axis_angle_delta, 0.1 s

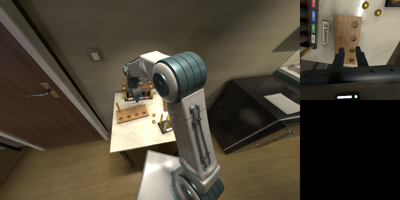R 439 364 184, 0 -1 -100, -78 -63 1, 27. Base. Head 13 48. Camera 1 167 693, 65 15 -74, 22 -98 0

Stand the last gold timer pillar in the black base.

position: -1.0 5.4 -0.4; rotation: 0.92 -0.27 0.28 0.2
base: 0.0 0.0 0.0
